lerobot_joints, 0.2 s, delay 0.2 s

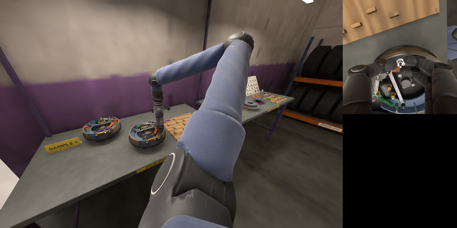R joints 31 125 -48 118 -66 20 -15, 338 -782 99, 0 0 -100, -41 91 0, 9, tips 0 -17 159, 15 17 160, -15 11 160. Torso joints 599. Base. Head -76 27. Camera 74 -98 577, 22 -86 -46, -97 -24 0
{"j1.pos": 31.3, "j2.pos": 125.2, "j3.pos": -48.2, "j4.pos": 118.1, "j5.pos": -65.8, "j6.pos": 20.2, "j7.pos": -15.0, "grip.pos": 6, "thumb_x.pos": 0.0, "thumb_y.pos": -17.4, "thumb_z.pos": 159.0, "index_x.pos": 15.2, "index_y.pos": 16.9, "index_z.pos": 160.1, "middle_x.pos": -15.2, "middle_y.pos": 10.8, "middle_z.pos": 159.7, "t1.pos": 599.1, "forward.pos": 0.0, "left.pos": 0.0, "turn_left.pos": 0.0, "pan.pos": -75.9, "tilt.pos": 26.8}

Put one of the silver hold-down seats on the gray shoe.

{"j1.pos": 31.3, "j2.pos": 125.2, "j3.pos": -48.2, "j4.pos": 118.1, "j5.pos": -65.8, "j6.pos": 20.1, "j7.pos": -14.9, "grip.pos": 8, "thumb_x.pos": 0.0, "thumb_y.pos": -20.0, "thumb_z.pos": 159.0, "index_x.pos": 15.2, "index_y.pos": 19.4, "index_z.pos": 160.2, "middle_x.pos": -15.2, "middle_y.pos": 13.3, "middle_z.pos": 159.7, "t1.pos": 599.1, "forward.pos": 0.1, "left.pos": 0.0, "turn_left.pos": 0.0, "pan.pos": -75.9, "tilt.pos": 26.8}
